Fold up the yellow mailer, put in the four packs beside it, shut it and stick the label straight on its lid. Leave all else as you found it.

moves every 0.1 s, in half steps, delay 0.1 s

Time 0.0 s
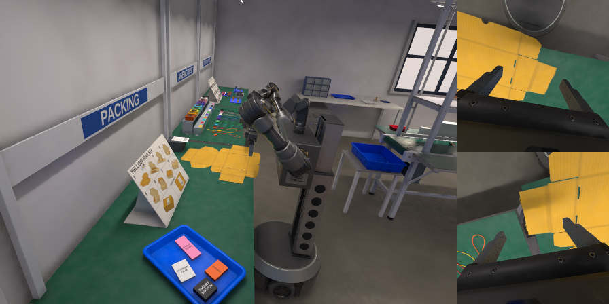C525 R542660692500600500489500401110e586584735 L544646587500600500489500401110e531568524

hold
R500498500 L500498500
R500492500e500492500 L500492500e500492500
R500482500e500482500 L500484500e500482500
R500474500e500472500 L500474500e498474501
R502466499e500466500 L502466499e498466501
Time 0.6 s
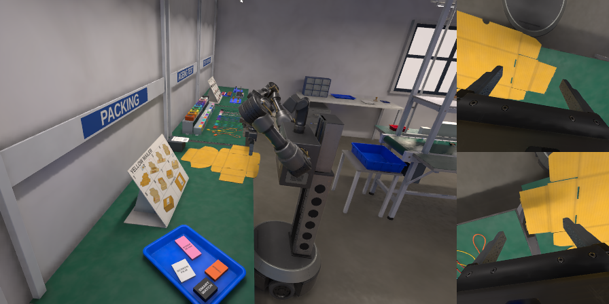C525 R542658692500600500489500401110e586582734 L544645587500600500489500401110e532566524

R500458500e500460500 L502458499e500458500
R500450500e500454500 L500450500e502452499
R500444500e501450498 L499444498e503450497
R499446498e501450498 L500446500e503450497
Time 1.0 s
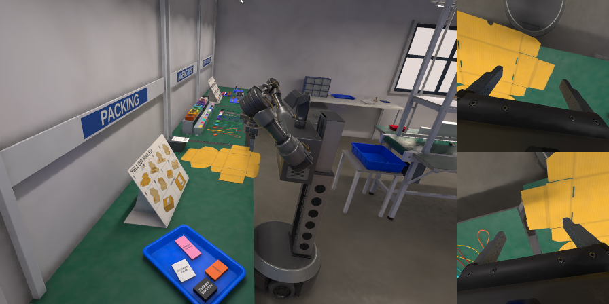C525 R542650692500600500489500401110e587574734 L544637587500600500489500401110e532558524

R499450498e501452498 L500450500e504452499
R500454500e500454500 L500454500e502454499
R500454500e500454500 L500454500e500454500
R502454499e500456500 L500454500e500456500
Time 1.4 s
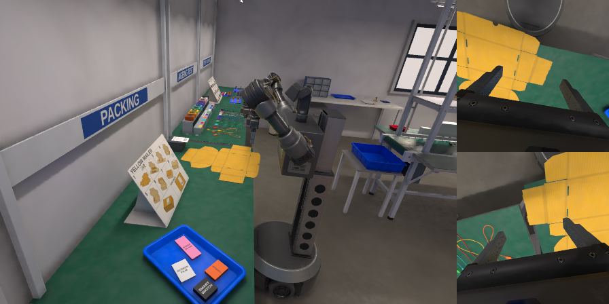C525 R542638692500600500489500401110e587562734 L544625587500600500489500401110e532546524

R502456499e500456500 L500456500e500456500
R500458500e500458500 L500458500e498458501
R500460500e498458501 L500460500e498458501
R500456500e500456500 L500456500e500456500
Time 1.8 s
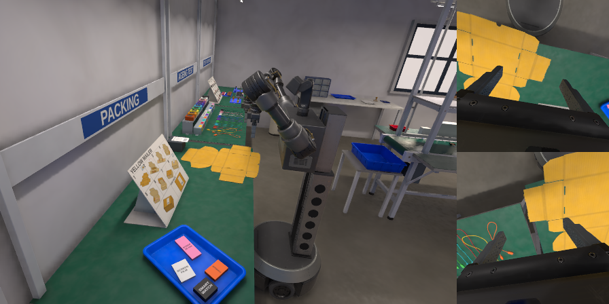C525 R542631692500600500489500401110e587556734 L544617587500600500489500401110e532540524

R500456500e500456500 L500456500e500454500
R500456500e500456500 L502456499e500456500
R500458500e498458501 L502458499e498458501
R500454500e500456500 L500454500e500456500
